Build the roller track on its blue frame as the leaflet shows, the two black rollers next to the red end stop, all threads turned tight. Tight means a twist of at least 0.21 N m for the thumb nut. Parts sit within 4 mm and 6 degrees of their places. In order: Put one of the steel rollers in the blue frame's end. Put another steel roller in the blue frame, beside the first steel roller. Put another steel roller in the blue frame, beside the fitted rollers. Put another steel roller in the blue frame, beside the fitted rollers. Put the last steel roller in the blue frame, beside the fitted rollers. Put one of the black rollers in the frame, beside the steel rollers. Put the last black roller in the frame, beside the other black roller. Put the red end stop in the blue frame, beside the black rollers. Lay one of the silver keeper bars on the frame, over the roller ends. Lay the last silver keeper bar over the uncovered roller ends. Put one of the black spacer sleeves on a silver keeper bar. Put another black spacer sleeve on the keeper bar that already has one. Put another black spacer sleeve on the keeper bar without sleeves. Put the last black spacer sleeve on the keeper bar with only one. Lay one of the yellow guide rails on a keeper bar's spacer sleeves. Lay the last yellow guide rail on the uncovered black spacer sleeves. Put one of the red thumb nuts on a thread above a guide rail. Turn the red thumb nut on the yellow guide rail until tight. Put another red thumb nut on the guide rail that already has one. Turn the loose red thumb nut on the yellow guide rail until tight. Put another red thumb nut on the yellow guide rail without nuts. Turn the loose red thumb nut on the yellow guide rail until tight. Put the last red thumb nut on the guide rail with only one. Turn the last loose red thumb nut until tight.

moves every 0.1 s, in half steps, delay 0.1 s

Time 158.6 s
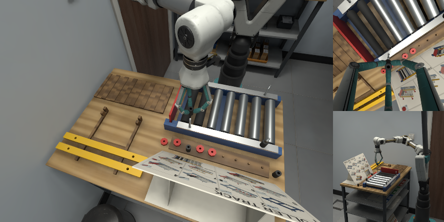C555 R513627338500600499510499400014t500487698i511506699m488507699e475557422

R502538500
R502530502
R502522502
R504518502
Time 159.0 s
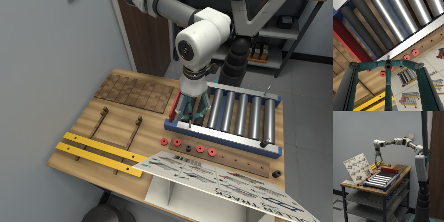C555 R513634338500600500510500400014t500487698i511506699m488507699e474561422

R504512500
hold
hold
R502496502
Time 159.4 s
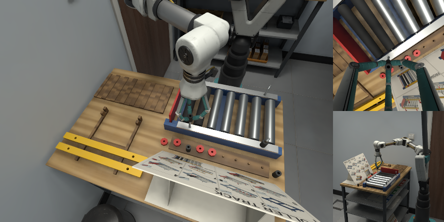C555 R513637338500600499510499400014t500487698i511506699m488507699e474562422

hold
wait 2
R504512502i484493494m518490492
R504528502e498510500
R502542502
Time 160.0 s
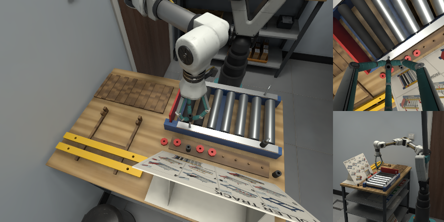C555 R513637338500600499510499400014t500487698i511506699m488507699e474562422

R502544500
R502542500
R504538502
R504530502
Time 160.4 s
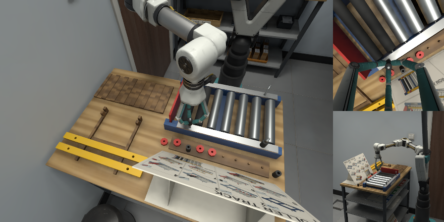C555 R513645338500600500510500400014t500487698i511507699m488507699e473565421

R502524502
R502514502
hold
hold
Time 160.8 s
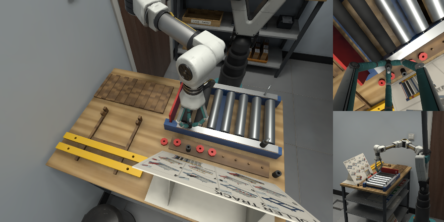C555 R513650338500600500510500400014t500487698i511507699m488507699e473568421

hold
R502498500t500508498i487495496m513492495
Rt500503500i496498499m504497499
Rt500499500i501500500m499500500
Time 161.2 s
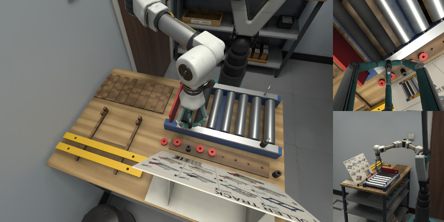C555 R513650338500600499510499400014t500486699i511507699m488507699e473568421

Ri501501500m499501500
Rt500499500i501501500m499501500
Rt500498500i502501500m498501500
Rt500496500i503502500m497502500
Ri504502500m497502500
